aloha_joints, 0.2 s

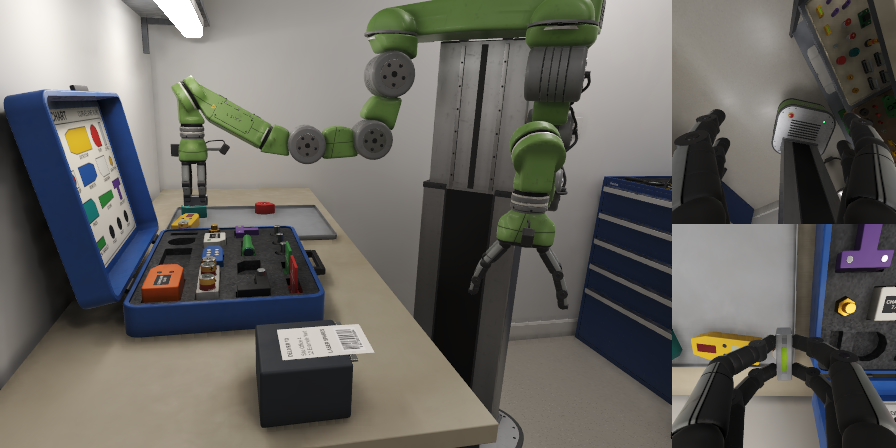R joints 49 14 59 45 104 165 10, 407 -574 976, -1 -1 -100, 70 72 -2, 12, tips 19 -14 146, 18 14 147, -18 14 146, -18 -14 146. L joints 6 -44 75 86 71 -161 166, 370 229 905, 0 0 -100, 19 -98 0, 126, tips 18 74 147, 18 -74 147, -18 -74 147, -18 74 147. Torso joints 708. Base. Camera 1199 364 1225, -82 -52 -26, -54 84 3
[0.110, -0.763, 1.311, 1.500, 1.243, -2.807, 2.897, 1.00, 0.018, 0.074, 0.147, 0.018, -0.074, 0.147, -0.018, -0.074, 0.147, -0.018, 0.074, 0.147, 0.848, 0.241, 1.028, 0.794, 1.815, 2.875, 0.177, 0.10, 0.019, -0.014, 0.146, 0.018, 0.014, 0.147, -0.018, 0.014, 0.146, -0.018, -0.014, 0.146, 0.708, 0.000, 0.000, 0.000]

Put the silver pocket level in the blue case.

[0.111, -0.764, 1.312, 1.501, 1.244, -2.807, 2.897, 1.00, 0.018, 0.074, 0.147, 0.018, -0.074, 0.147, -0.018, -0.074, 0.147, -0.018, 0.074, 0.147, 0.740, 0.313, 0.929, 0.827, 1.825, 2.876, 0.298, 0.00, 0.019, 0.002, 0.139, 0.018, -0.011, 0.135, -0.018, -0.007, 0.136, -0.018, 0.008, 0.135, 0.708, 0.000, 0.000, 0.000]
